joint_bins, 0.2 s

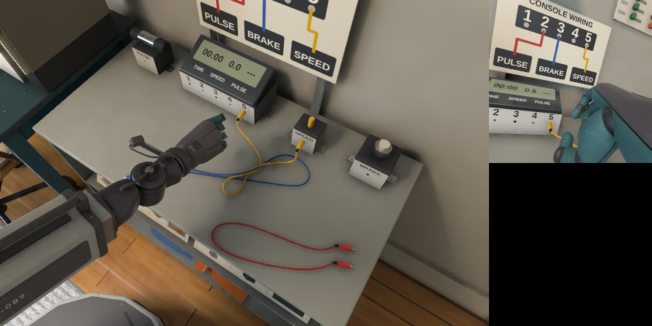R joints -11 72 6 -83 5 110, 696 177 123, 50 44 -74, 86 -15 49, 10, tips 18 27 104, 18 68 105, 6 36 87, -9 31 78, -18 32 70. Torso joints 578. Base. Camera 472 -284 827, 29 42 -86, 79 -61 -3

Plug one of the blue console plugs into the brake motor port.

134 126 128 99 167 135 28 128 128 128 128 128 128 128 128 128 128 128 128 128 128 128 128 128 128 128
